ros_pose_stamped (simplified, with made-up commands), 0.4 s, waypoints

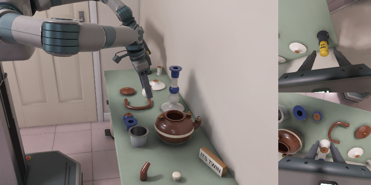R 631 -344 97, 26 2 -97, -7 100 0, 49. L 714 77 108, 48 -14 -87, 26 97 -1, 74. Base. Camera 419 -1376 649, 15 87 -47, 99 -16 1
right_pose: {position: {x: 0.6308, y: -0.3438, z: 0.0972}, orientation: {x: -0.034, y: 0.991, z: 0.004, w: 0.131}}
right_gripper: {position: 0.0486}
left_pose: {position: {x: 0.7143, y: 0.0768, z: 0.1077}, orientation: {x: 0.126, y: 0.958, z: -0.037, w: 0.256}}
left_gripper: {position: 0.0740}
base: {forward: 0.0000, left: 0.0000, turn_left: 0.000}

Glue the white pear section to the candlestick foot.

right_pose: {position: {x: 0.6302, y: -0.3436, z: 0.0980}, orientation: {x: -0.033, y: 0.991, z: 0.004, w: 0.131}}
right_gripper: {position: 0.0386}
left_pose: {position: {x: 0.7134, y: 0.0764, z: 0.0887}, orientation: {x: 0.128, y: 0.957, z: -0.032, w: 0.260}}
base: {forward: 0.0001, left: 0.0003, turn_left: 0.001}
